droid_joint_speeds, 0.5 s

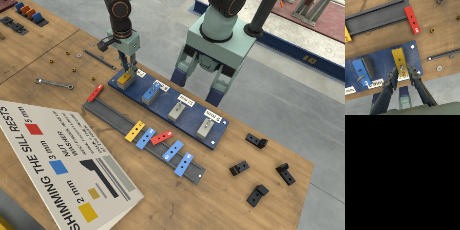R joints 23 23 -8 120 5 38 -34, 384 -207 79, 0 0 -100, -1 -100 0, 29. Torso joints 381. Base. Camera 752 194 689, -43 -20 -88, -55 83 8

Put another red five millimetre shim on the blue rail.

[-0.01, -0.02, 0.00, 0.00, -0.01, 0.02, 0.01, 0.41, 0.000, 0.000, 0.000, 0.000]
